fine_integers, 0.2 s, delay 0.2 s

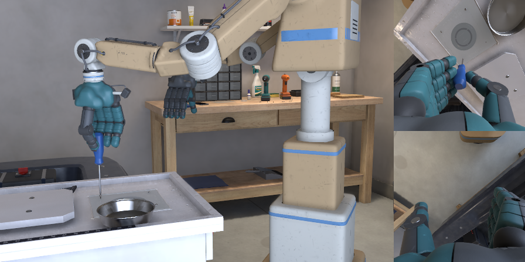R 662 -241 187, 0 0 -100, 0 100 0, 156, tips 0 -96 181, 43 93 184, 14 93 184, -14 93 184, -43 93 184. L 534 505 185, 2 -8 -100, -15 99 -8, 19, tips 0 28 180, 43 -17 183, 14 -17 183, -14 -17 183, -43 -17 183. Camera -326 1503 415, 46 -87 -16, -88 -47 -2
66163,-24144,18728,7,-31392,45,15640,0,-9582,18063,4273,9285,18368,1424,9285,18368,-1424,9285,18368,-4273,9285,18368,53382,50546,18501,-2292,31137,-1245,1933,0,2772,17961,4273,-1741,18300,1424,-1735,18298,-1425,-1750,18303,-4273,-1736,18298

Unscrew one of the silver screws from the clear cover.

66133,-24157,18725,4,-31385,53,15640,0,-9581,18064,4273,9284,18368,1425,9284,18368,-1424,9284,18368,-4273,9284,18368,53061,51067,18459,11480,29372,-1381,453,0,817,17326,4273,-854,17997,1424,-468,17801,-1424,-483,17806,-4273,-889,18021
